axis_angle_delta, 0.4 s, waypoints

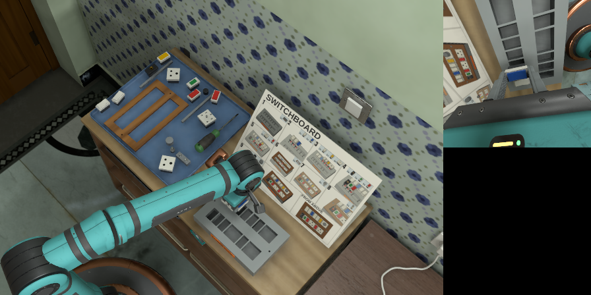R 532 -213 95, 0 0 -100, -99 17 0, 44. Camera 33 -493 1500, 39 27 -88, 58 -82 0

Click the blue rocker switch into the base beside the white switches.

position: -0.1 -0.2 -0.2; rotation: -0.57 0.49 0.66 0.5; gripper: 3.4
